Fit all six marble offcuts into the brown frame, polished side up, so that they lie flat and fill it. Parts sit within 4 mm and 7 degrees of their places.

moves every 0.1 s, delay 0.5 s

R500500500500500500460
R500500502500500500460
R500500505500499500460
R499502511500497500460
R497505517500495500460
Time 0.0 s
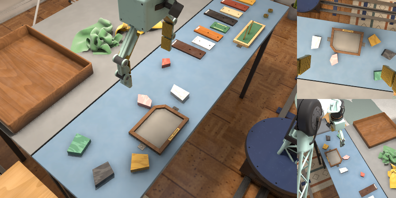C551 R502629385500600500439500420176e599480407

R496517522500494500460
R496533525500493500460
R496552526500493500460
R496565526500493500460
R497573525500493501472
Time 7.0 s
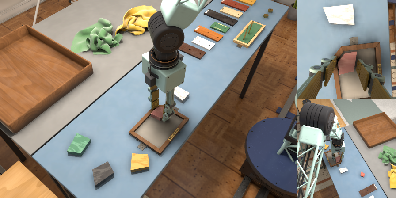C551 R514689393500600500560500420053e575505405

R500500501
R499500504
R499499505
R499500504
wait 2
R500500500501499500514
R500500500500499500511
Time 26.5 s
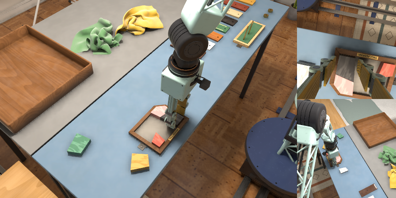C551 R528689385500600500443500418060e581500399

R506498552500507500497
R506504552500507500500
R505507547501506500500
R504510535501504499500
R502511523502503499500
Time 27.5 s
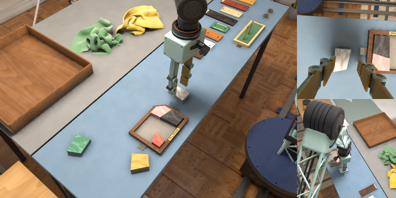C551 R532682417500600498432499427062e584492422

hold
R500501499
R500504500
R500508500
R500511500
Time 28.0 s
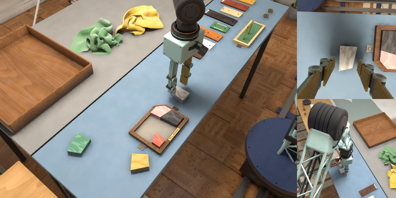C551 R532685420500600500431500428062e582494423

R500512500
R500509500
R500505500
R500501500
R500501500500500500481
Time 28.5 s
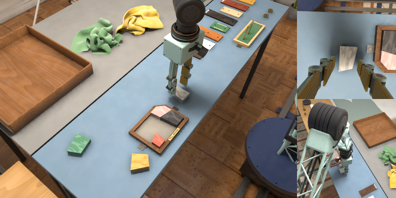C551 R532687420500600500431500428062e581495423

hold
hold
hold
hold
hold
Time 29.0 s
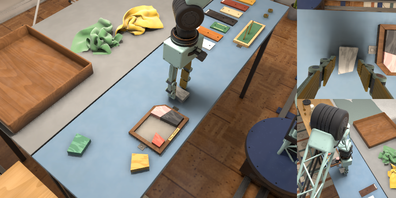C551 R532691420500600500431501428062e579498422

R500494500
R500488500
R499481498500497501500
R498478496500493500500
R495479490500483500500
R491484485500472500500
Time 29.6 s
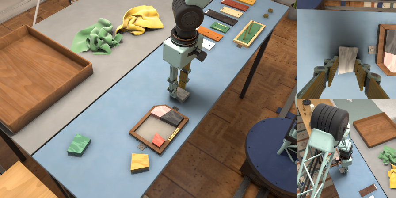C551 R532691420501600500431501428045e578498422

R487492479500462499500
R485498476500457499500
R485500475500455500500
R486500474499454500500
R485499475499454500500
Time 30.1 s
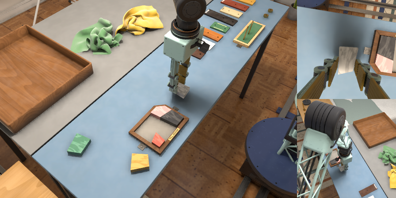C551 R530681417499600500444500417045e584492422

R485500474499454500500
R486500475499455501500
R485500475499455501500
R485500475499455501500
R485499474499454501500
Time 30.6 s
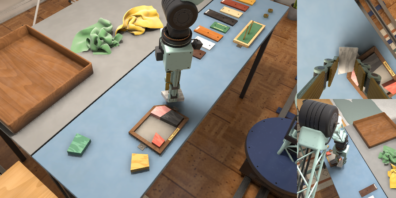C551 R523680405501600501520500402045e583494414

R486499474499454501500
R485499475499454500500
R485500475499455500500
R485500474499455501500
R486500475499456501500
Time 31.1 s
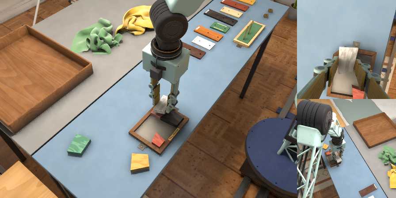C551 R515680392501600501586500449045e581498406

R487502477499458501500
R488505480499463501500
R491505485499473501500
R494505490500483501500
R498505495500492501500
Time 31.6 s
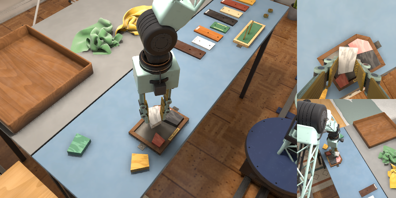C551 R507680378501600500596499530045e578503398

hold
R500500501
hold
R500500500499500500500
hold
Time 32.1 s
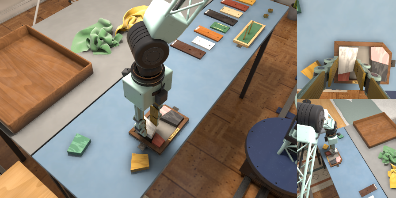C551 R502683370501600501568499573045e576508392

hold
R500500500
R500501500
R499503500
R500504500
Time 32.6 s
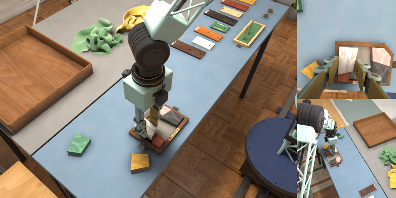C551 R502683370500600500568500573045e575509392

R500504500
R500504500
R500504500
R500505500
R500504500
R500505500
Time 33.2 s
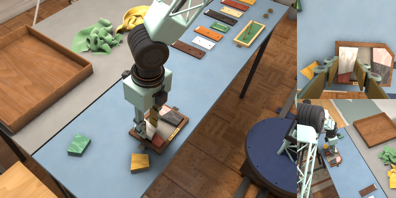C551 R502685370500600500568500573045e575509392

R499505500
R499505499
R499504499
R500502500
hold
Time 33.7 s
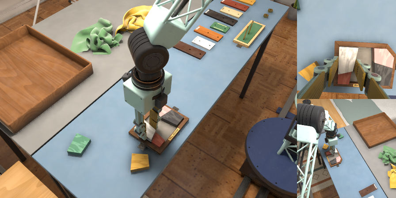C551 R502687370500600500568500573045e574511392

R500500500
hold
hold
R500500500500499500510
hold
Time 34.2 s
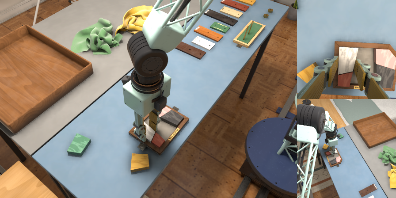C551 R502689370500600500568500573045e573513392

hold
hold
hold
hold
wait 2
R500495500
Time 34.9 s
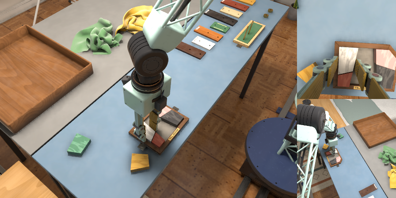C551 R502690370500600500567500574055e573513392

R499490500
R497483499500502500500
R492481498501505500514
R480482496501512500500
R466487493500519500500
R453494490500526499500
R446499488500530500500
R443502487500532501500
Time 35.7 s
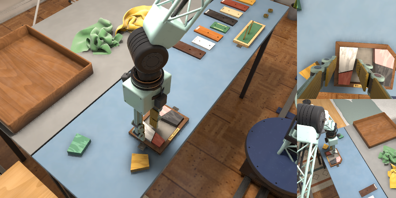C551 R501686370500600500568500573056e574511392

R443502488500533501500
R442502487499533502500
R442503487499532503500
R446505488500530503500
R451509490500527503500
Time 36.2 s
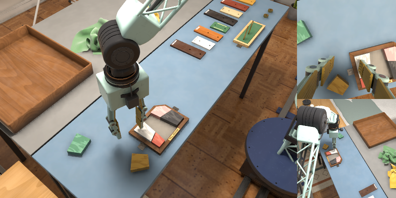C551 R483679366501600500590499544070e569519391

R462513492500521503500
R474514495499515503500
R486512497499508503500
R493509499
hold
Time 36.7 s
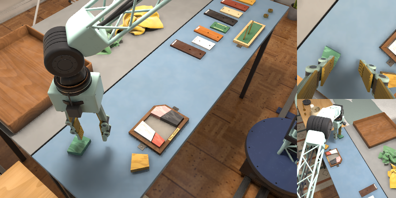C551 R454680360502600501599498488070e555546389

hold
hold
R500504500
R500510500
R500513500
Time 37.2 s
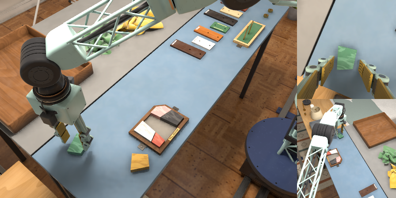C551 R442685358501600500594499465070e550564388

R500512500
R500508500
R500505500
R500502500
R500501500500500500481
